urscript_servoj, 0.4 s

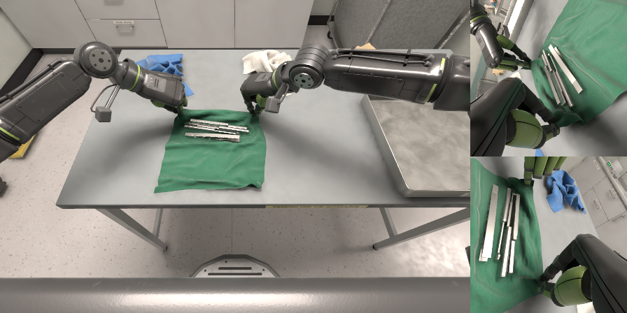R joints 87 35 -102 95 74 -38 12, 536 -52 855, 10 -1 -99, 57 82 5, 0, tips 15 37 125, 17 51 125, 6 45 63, -10 43 56, -22 41 51. L joints 59 46 -59 92 94 -62 -71, 529 155 864, 36 -7 -93, 12 99 -3, 0, tips 15 -39 125, 17 -53 126, 6 -45 63, -10 -43 56, -22 -42 51. Torso joints 372. Base. Head 0 58. Camera 92 1 1326, 53 0 -85, 0 -100 0
servoj([1.5252, 0.6074, -1.7756, 1.6641, 1.2830, -0.6688, 0.2068]) # right
rq_move(255) # right
set_thumb([0.015, 0.037, 0.125]) # right
set_index([0.017, 0.051, 0.125]) # right
set_middle([0.006, 0.045, 0.063]) # right
set_ring([-0.010, 0.043, 0.056]) # right
set_little([-0.022, 0.041, 0.051]) # right
servoj([1.0239, 0.8056, -1.0282, 1.6000, 1.6484, -1.0798, -1.2316]) # left
rq_move(255) # left
set_thumb([0.015, -0.039, 0.125]) # left
set_index([0.017, -0.053, 0.126]) # left
set_middle([0.006, -0.045, 0.063]) # left
set_ring([-0.010, -0.043, 0.056]) # left
set_little([-0.022, -0.042, 0.051]) # left
set_torso([0.372])
set_base([0.000, 0.000, 0.0000])
set_head([-0.0016, 1.0126])

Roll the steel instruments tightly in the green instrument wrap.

servoj([1.5708, 0.6440, -1.8088, 1.7641, 1.2041, -0.6486, 0.2212]) # right
rq_move(254) # right
set_thumb([0.018, 0.069, 0.111]) # right
set_index([0.023, 0.020, 0.109]) # right
set_little([-0.021, 0.041, 0.052]) # right
servoj([1.0301, 0.8074, -1.0261, 1.6028, 1.6509, -1.0859, -1.2272]) # left
set_thumb([0.018, -0.070, 0.110]) # left
set_index([0.022, -0.021, 0.110]) # left
set_little([-0.021, -0.041, 0.052]) # left
set_torso([0.370])
set_base([0.000, 0.000, 0.0003])
